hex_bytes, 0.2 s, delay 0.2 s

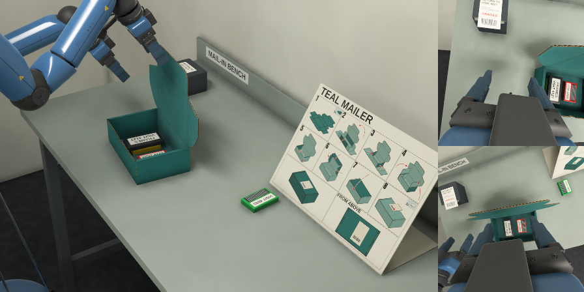R -158 739 1594, 43 88 20, 43 0 -90, 80. L -290 890 1796, 51 82 25, 44 0 -90, 80. Base. Camera 1055, 1 54 84, 100 -1 0

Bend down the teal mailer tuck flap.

8048017FC800800800265800800800800800800253800800800
